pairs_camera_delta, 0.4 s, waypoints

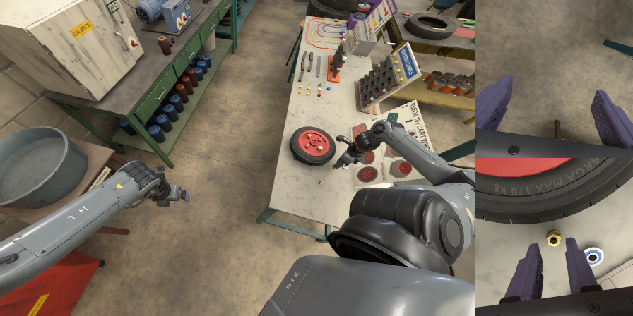R 544 30 851, 0 47 88, 73 -60 33, 30. L -257 170 655, 3 45 89, 100 -3 -1, 94. Base. Camera 818, 0 -47 -88

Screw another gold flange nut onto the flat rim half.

R: position x=-1 y=+18 z=+34 rotation rx=+0.2 ry=+0.9 rz=+1.7 | L: position x=+0 y=+0 z=+0 | base forward=+0 left=+0 turn_left=+0.0
